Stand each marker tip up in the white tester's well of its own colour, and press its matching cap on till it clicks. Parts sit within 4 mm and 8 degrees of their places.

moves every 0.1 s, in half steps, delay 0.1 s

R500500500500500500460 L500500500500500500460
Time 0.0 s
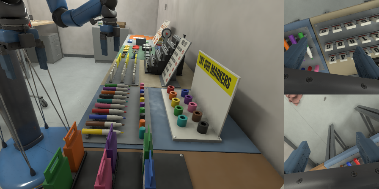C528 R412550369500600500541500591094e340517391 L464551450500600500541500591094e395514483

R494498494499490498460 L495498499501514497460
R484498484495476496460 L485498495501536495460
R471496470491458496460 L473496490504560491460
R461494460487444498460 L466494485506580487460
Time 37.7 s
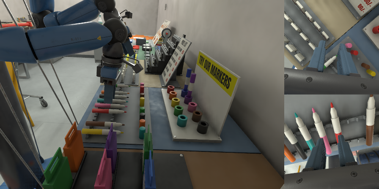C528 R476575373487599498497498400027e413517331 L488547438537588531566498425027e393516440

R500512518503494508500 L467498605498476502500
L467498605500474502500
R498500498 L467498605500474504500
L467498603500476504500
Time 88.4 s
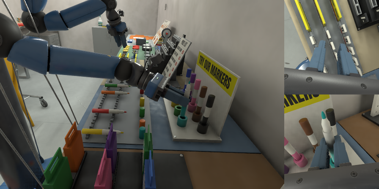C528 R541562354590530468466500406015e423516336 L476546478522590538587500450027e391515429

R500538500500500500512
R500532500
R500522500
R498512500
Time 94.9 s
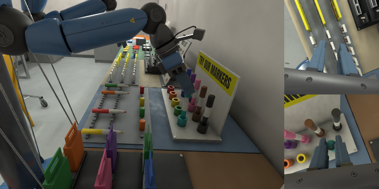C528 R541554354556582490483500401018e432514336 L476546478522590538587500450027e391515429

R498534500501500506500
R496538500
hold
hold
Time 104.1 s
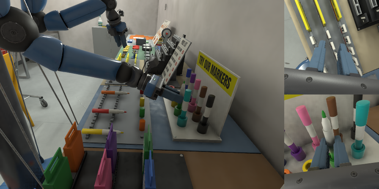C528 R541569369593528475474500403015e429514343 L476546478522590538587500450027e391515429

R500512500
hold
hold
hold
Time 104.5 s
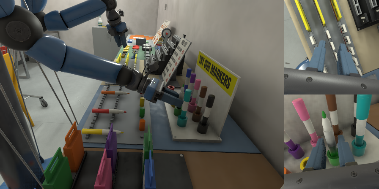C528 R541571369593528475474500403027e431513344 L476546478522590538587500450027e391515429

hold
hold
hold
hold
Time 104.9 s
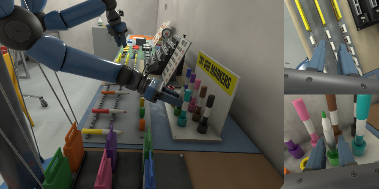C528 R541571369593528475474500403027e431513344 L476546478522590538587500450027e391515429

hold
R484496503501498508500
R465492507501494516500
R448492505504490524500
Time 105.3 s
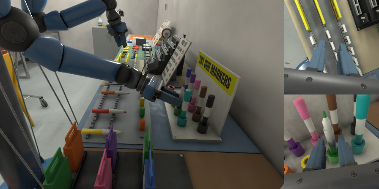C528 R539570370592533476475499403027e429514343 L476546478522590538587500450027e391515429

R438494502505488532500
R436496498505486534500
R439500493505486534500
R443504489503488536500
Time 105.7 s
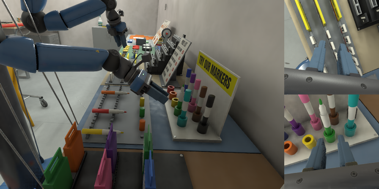C528 R525569370583554486485498401027e416517333 L476546478522590538587500450027e391515429

R443508491503486536500
R443512491505486536500
R445514491505488534500
R455514494503490528500
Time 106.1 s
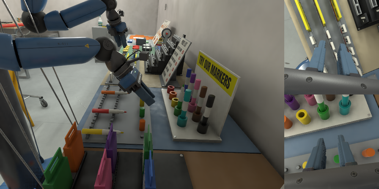C528 R512571368566575496495499400027e407517327 L476546478522590538587500450027e391515429

R469512495502492518500
R486506497501496510500
hold
hold
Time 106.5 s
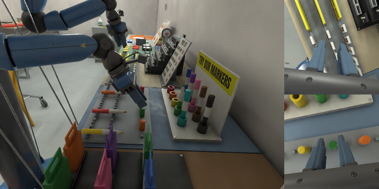C528 R507573367557582500501500400027e405517326 L476546478522590538587500450027e391515429

R500500500
hold
R500508500
R500518500
R502528500
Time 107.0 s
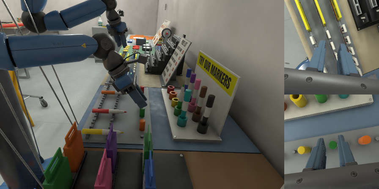C528 R507574367557582500500500400027e405517326 L476546478522590538587500450027e391515429

R502538500502500498473
R502532502
R500520500500500500500
R500510500
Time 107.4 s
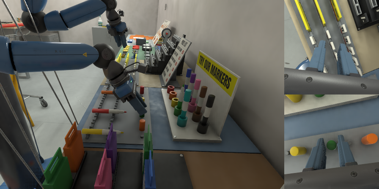C528 R507581367558582500500500400022e406517326 L476546478522590538587500450027e391515429

hold
hold
hold
R498496498
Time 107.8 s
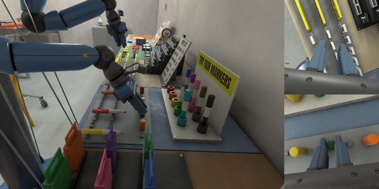C528 R507581367558581500500500400018e406517326 L475546478522590538587500450027e391515429

R500482498
R512452501500504500500
R522428502
R539416505500504500500
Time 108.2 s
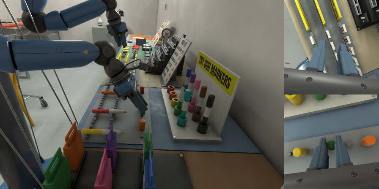C528 R508576367558582500499500400018e406517327 L476546478522590538587500450027e391516429

R553414505500506500500
R565414504500506498500
R571420506500506498500
R573436508498506500500
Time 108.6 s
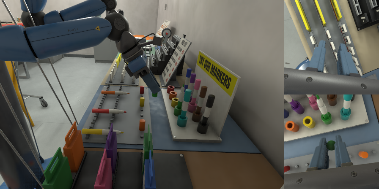C528 R519557368558581498495501400018e415517331 L476546478522590538587500450027e391515429

R573454508498504500500
R559470505500502498500
R536484503
R516492501500502500500
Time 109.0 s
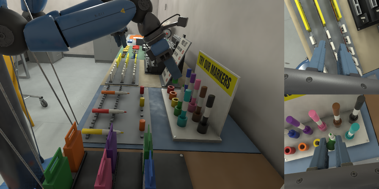C528 R535546369558581495492500400018e430514338 L476546478522590538587500450027e391515429

hold
hold
hold
hold
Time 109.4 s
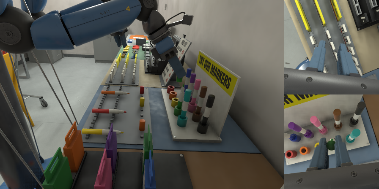C528 R537546369558581495491500400018e432514339 L476546478522590538587500450027e391515429

hold
R514504501
R524508502500498500500
R522514500
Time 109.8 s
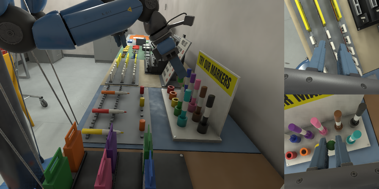C528 R539546370558581495491500400018e433513339 L476546478522590538587500450027e391515429

R514522499
R504530500
R500536500
R498542500500500502500
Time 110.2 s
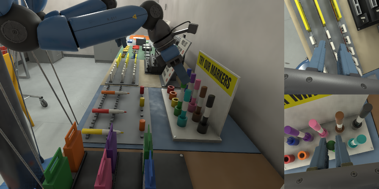C528 R541552370558581495492500400018e435513340 L476546478522590538587500450027e391515429

R498542500501500506500
R498534500
R496540498501500506500
hold
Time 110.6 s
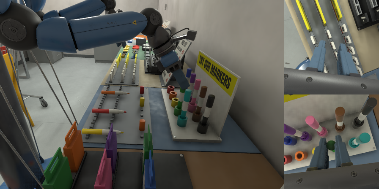C528 R541555370558581495492500400018e435512340 L475546478523590538587499450027e391515429

hold
hold
hold
R498522498500500504510
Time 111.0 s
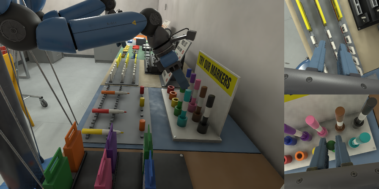C528 R541555370558581495492500400018e435512340 L475546478522590538587500450027e390515429

R500506498500500502509
R502502498502500502500
hold
hold
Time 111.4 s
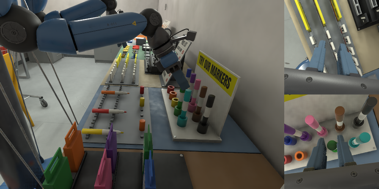C528 R541556370558581495492500400027e434513340 L476546478522590538587500450027e391516429

hold
hold
hold
hold
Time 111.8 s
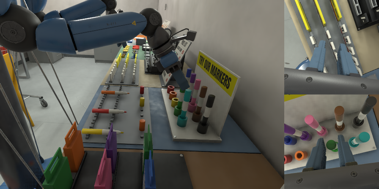C528 R541555370558581496492500400027e434513339 L475546478522590538587500450027e391516429

hold
hold
hold
hold
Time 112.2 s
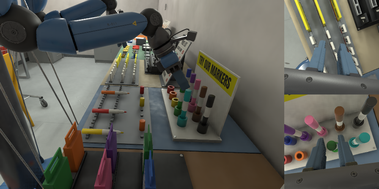C528 R541556370558581496492500400027e434513339 L476546478522590538587500450027e391515429

hold
hold
hold
R490484501500502500500 L500500480500506500500
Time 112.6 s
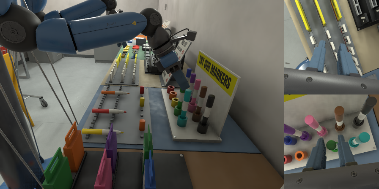C528 R541556370558581496492500400027e434513339 L476546478522590538587500450027e391515429

R476468498500506500500 L500502456500514500500
R459456486500512502500 L499502426502524500500
R445452469502518504500 L501502401502532498500
R438462441502524504500 L500504390500536498500
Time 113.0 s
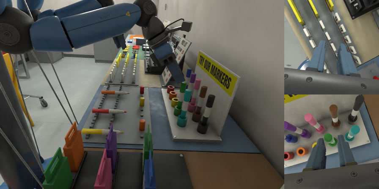C528 R535548367557582492485501401027e431514339 L476547465527589536579501439027e385514431

R438476417502526504500 L500506388500538498500
R439484407502526504500 L502504387502538498500
R439486407503526506500 L504506387500536498500
R437484407503528506500 L502512387498532504500
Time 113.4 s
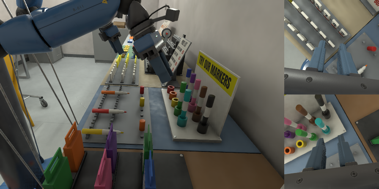C528 R521543350552584484467502406027e420517333 L476548441538588528559501419027e378512441

R437484407500528504500 L502518389497528508500
R437486405500526504500 L500524390493522515500
R435484405503528506500 L500530390494516519500
R435484405503528506500 L500530390494514521500
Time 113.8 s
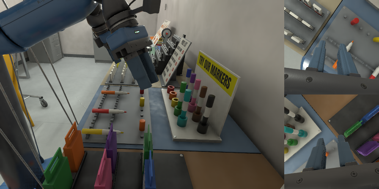C528 R507539329545586475448503414027e409517328 L476552416535592518542502409027e388514448

R437484405500528504500 L500530390494516521500
R437484407500526504500 L500530392494516521500
R436484409503526506500 L500530392492514523500
R436488409503528506500 L500530392492514523500
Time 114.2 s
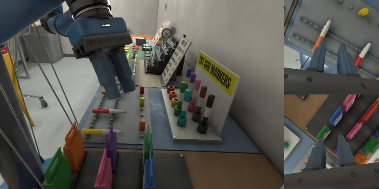C528 R493535309537588469432502427027e399517328 L476559392522597512531505405027e403517440

R440498413500528504500 L500530392494514521500
R449528424500526504500 L500530394494514521500
R458556437501526506500 L500528394494514521500
R470556457500522504500 L500528392494514521500
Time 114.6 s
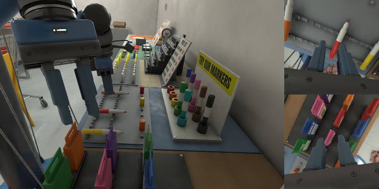C528 R480538292527590464419501442027e394516331 L476566369507600506519505402027e417517426

R480544474500514502500 L498528394492516521500
R489524487 L499532402492516523500
L500534412492516523500
L500528438494514519500
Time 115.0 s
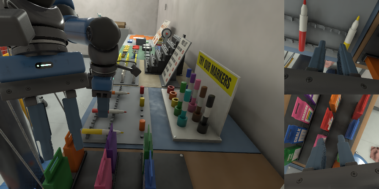C528 R477546286522590462414500449027e391516334 L475574346491600502507503400027e429511409

L501520464495510512500
L501510484497504506500
L502502496
L500500500498500500500
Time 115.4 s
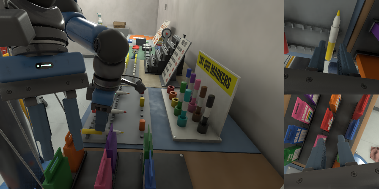C528 R477546286522590462414500449027e391516334 L475577339483599501501501400027e436505400

hold
L500502500500500502500
L498516500501500508500
L498528500499500512473
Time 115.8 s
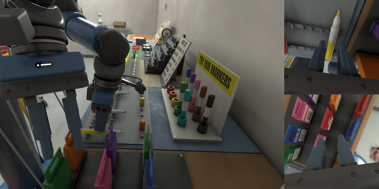C528 R477546286522590462414500449027e391516334 L475578339481598500500500400027e437505400

L498534500497500514500
L496532500499500516500
L498518500
R500500500
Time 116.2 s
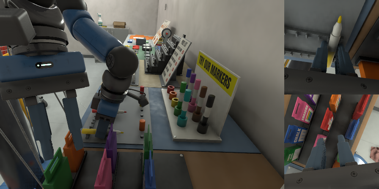C528 R477546286522590462414500449027e391516334 L475585339471596500500500400016e442501396

L500502500
hold
hold
L504490500499498494500
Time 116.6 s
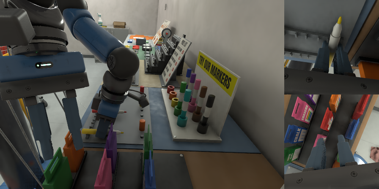C528 R477546286522590462414500449027e391516334 L475585339471596500500500400015e443500395

L510476501501498486500
L521462510502498476500
L532454519503498468500
L541456528505496463500
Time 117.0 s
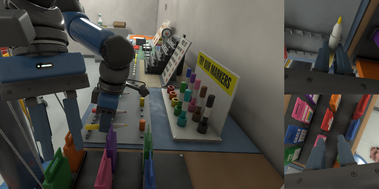C528 R477546286522590462414500449027e391516334 L478579340484599500502500400015e439504399

L551462536505496461500
L554466539505498461500
L554466539505496461500
L554466539505496461500
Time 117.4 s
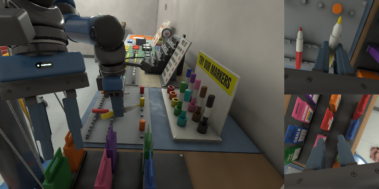C528 R477546286522590462414500449027e391516334 L489570348513599503505502400015e432510407

L554464539505496461500
L554466539505496461500
L554472541503498464500
L556482541503498464500
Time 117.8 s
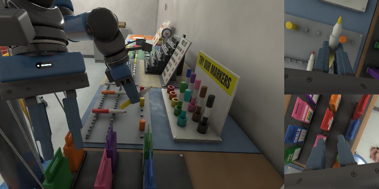C528 R477546286522590462414500449027e391516334 L501563357541591506509503400015e427513413

L558490543505496461500
L560496545505496461500
L560498545503496462500
L558498543503496462500
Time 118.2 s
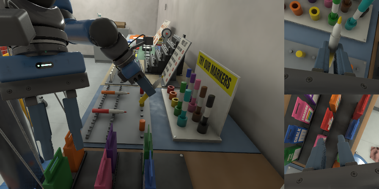C528 R477546286522590462414500449027e391516334 L515561367565576510512503401015e423515419

L558498545505496461500
L558498545505496461500
L558498543505496461500
L558500543503498462500
